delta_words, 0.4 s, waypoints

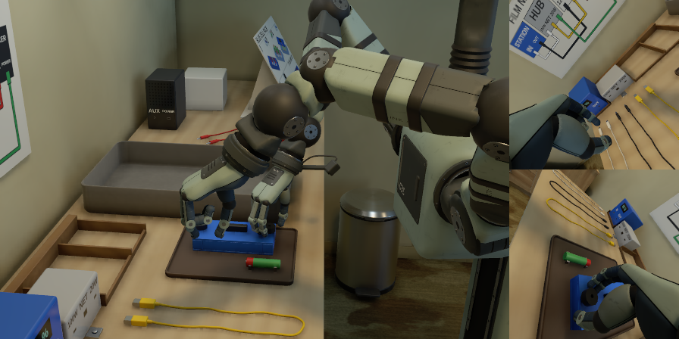R 40 582 1041, 1 100 1, -74 2 -67, 38, tips 13 15 104, 20 65 105, 5 65 105, -8 34 55. L -62 409 716, 0 100 0, 100 0 5, 11, tips 13 -23 104, 13 -56 105, 5 -37 62, -8 -34 56. Base. Camera 630, 0 40 92, 100 -1 0

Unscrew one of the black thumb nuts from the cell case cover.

R left 2 up 1 near 4 cw 42 close 1t500500500i500500500m500501500r500500500 L near 1 tipaway 0 open 1t500500500i500499501m500500500r501500500 B500500500
